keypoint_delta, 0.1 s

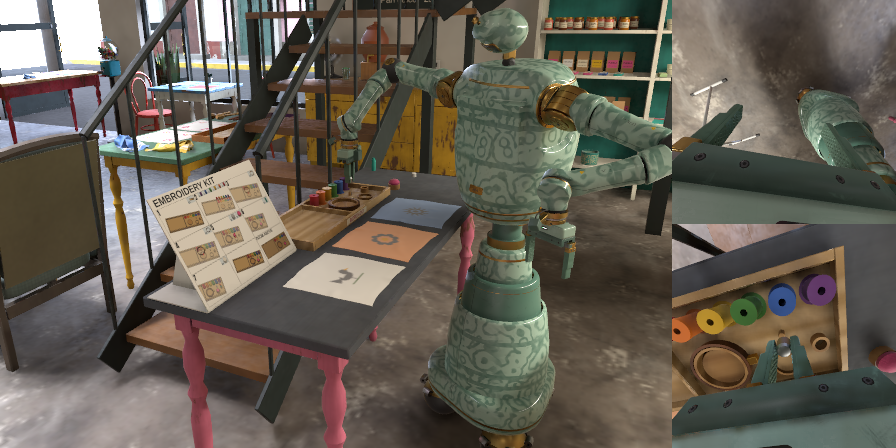R 41 605 2130, 0 100 1, 47 -1 88, 19. L 530 629 1377, 0 100 0, -48 0 88, 110. Base. Camera 1520, -1 35 94, 100 2 0

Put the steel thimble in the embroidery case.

R500504498502501504498501496 L500500500
